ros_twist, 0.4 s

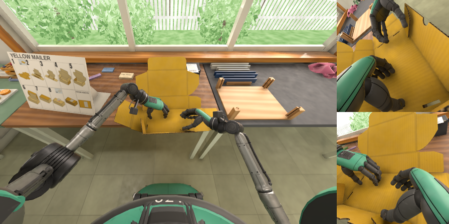R 436 -81 828, -3 81 -59, 100 4 0, 60, tips 16 10 125, 21 85 125, 4 85 125, -13 86 122, -27 89 109. L 489 55 797, 0 0 -100, -12 99 0, 62, tips 15 -8 125, 21 -85 125, 4 -85 125, -12 -86 122, -27 -88 109. Base. Head 0 45. Camera 126 0 1300, 62 0 -79, -1 -100 0

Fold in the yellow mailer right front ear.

right_twist: {linear: {x: 0.092, y: -0.127, z: 0.055}, angular: {x: 0.00, y: 0.00, z: 0.00}}
right_gripper: {position: 0.062}
right_thumb: {thumb_x: -0.001, thumb_y: -0.003, thumb_z: -0.003}
right_index: {index_x: 0.000, index_y: 0.000, index_z: 0.000}
right_middle: {middle_x: 0.000, middle_y: 0.000, middle_z: 0.000}
right_ring: {ring_x: 0.000, ring_y: 0.000, ring_z: 0.000}
right_little: {little_x: 0.000, little_y: 0.000, little_z: 0.000}
left_twist: {linear: {x: 0.000, y: 0.000, z: 0.000}, angular: {x: 0.00, y: 0.00, z: 0.00}}
left_gripper: {position: 0.062}
left_thumb: {thumb_x: 0.000, thumb_y: 0.000, thumb_z: 0.000}
left_index: {index_x: 0.000, index_y: 0.000, index_z: 0.000}
left_middle: {middle_x: -0.001, middle_y: -0.001, middle_z: 0.002}
left_ring: {ring_x: 0.000, ring_y: 0.000, ring_z: 0.000}
left_little: {little_x: 0.000, little_y: 0.000, little_z: 0.000}
cmd_vel: {linear: {x: 0.000, y: 0.000}, angular: {z: 0.000}}
head: {pan: 0.00, tilt: 0.00}
